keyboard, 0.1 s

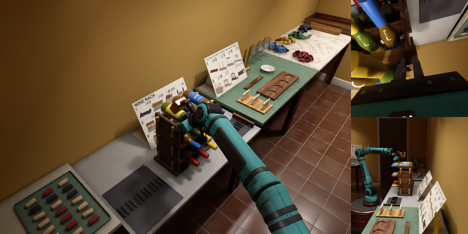R 29 762 842, -48 75 45, -69 0 -73, 17. Base. Camera 1085, 1 64 77, 100 -1 0

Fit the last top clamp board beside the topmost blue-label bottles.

> d4 r6 s4 z11
